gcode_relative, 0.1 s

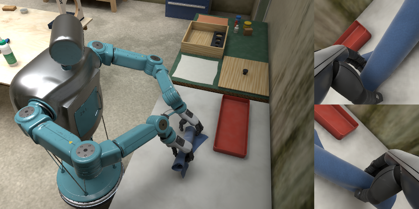R 647 -80 81, 0 0 -100, 100 0 0, 23, tips 15 26 124, 21 63 125, 4 64 126. L 640 113 16, 1 0 -100, -100 0 -1, 60, tips 15 -9 124, 22 -84 125, 4 -84 125. Base. Camera 723 -630 962, -23 66 -72, 95 32 0

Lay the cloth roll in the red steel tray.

T1 G91 G1 X0.0 Y0.0 Z0.0 A0.0 B0.0 C0.0 S8.3
T2 G91 G1 X0.0 Y0.0 Z0.0 A0.0 B0.0 C0.0 S53.7
T2 M100 (thumb) -0.1 -4.6 0.0
T2 M100 (index) 0.1 4.2 0.0
T2 M100 (middle) 0.0 4.7 0.0
